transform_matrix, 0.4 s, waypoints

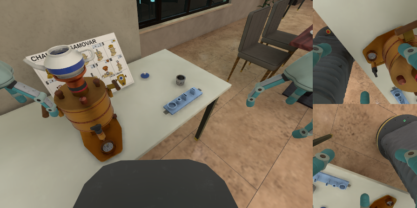R 317 -307 308, 0 0 -100, -55 84 0, 108, tips 0 -62 147, 54 31 147, -54 31 147. L 315 312 308, 0 0 -100, 81 58 0, 118, tips 0 67 147, 58 -34 147, -58 -33 147. Base. Camera 104 0 571, 67 -1 -74, -2 -100 0
right matrix: -0.835 -0.550 0.001 0.317 -0.550 0.835 -0.001 -0.307 0.000 -0.001 -1.000 0.308; gripper: 0.108; thumb: 0.000 -0.062 0.147; index: 0.054 0.031 0.147; middle: -0.054 0.031 0.147
left matrix: -0.584 0.812 -0.002 0.315 0.812 0.584 -0.005 0.312 -0.003 -0.004 -1.000 0.308; gripper: 0.118; thumb: 0.000 0.067 0.147; index: 0.058 -0.034 0.147; middle: -0.058 -0.033 0.147
base: 0.000 0.000 0.000

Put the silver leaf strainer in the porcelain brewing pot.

right matrix: -0.835 -0.550 0.002 0.316 -0.550 0.835 -0.003 -0.307 0.000 -0.004 -1.000 0.308; gripper: 0.109; thumb: 0.000 -0.063 0.147; index: 0.055 0.031 0.147
left matrix: -0.583 0.812 -0.001 0.315 0.812 0.583 0.004 0.312 0.003 0.002 -1.000 0.308; gripper: 0.119; index: 0.058 -0.033 0.147
base: 0.009 -0.035 0.169
